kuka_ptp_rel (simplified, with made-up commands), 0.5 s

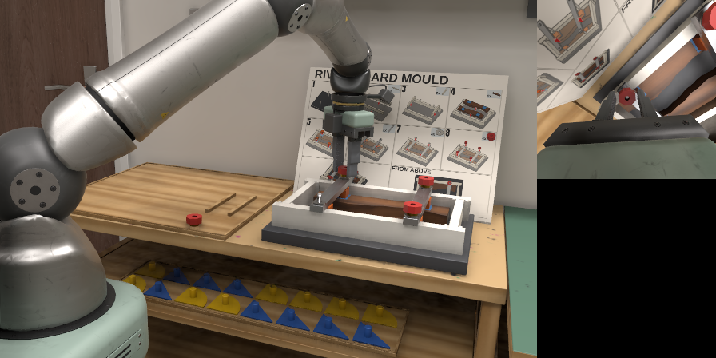R joints 44 53 44 70 -35 71 -140, 637 -229 99, 0 0 -100, -66 -75 0, 38. Torso joints 472. Base. Camera -430 -472 375, 90 35 -27, 36 -93 2

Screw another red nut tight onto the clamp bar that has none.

PTP_REL {A1 -1.30, A2 -0.79, A3 -2.67, A4 -0.10, A5 2.16, A6 -0.63, A7 10.86}
GRIP(0.0)
